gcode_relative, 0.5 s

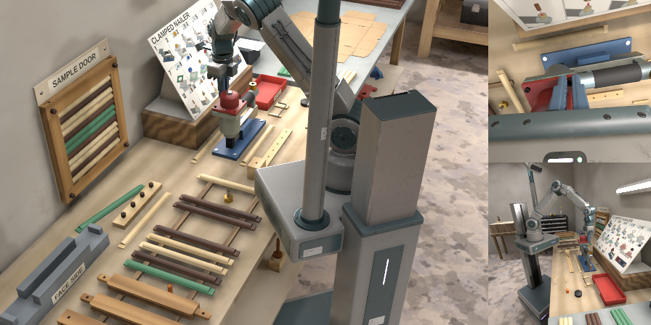R 541 197 191, 0 0 -100, 67 -74 0, 7. Base. Camera -1114 654 1179, 77 -24 -59, -31 -95 -1

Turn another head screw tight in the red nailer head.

G91 G1 X0.9 Y-5.3 Z0.3 A0.1 B0.2 C-58.7 S0.0
